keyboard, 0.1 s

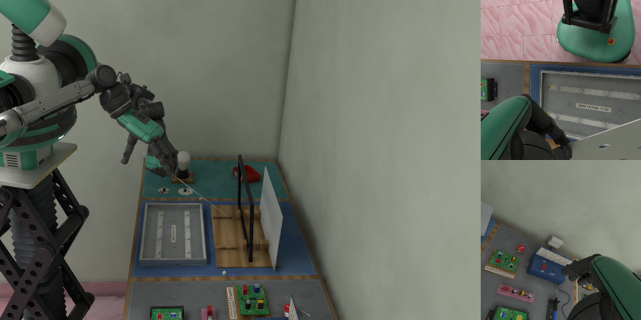R -177 544 1087, 0 100 0, 99 0 -17, 96, tips 15 -12 123, 21 106 124, 4 106 125, -13 107 122, -28 104 102. L -176 764 1474, 54 73 42, 42 -66 62, 0, tips 15 -41 124, 17 -51 126, 6 -45 63, -10 -43 56, -22 -42 51. Base. Camera 1015, 3 43 90, 100 -7 0

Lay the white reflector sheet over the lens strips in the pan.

L> a5 f14 w1 i3 e5 l3
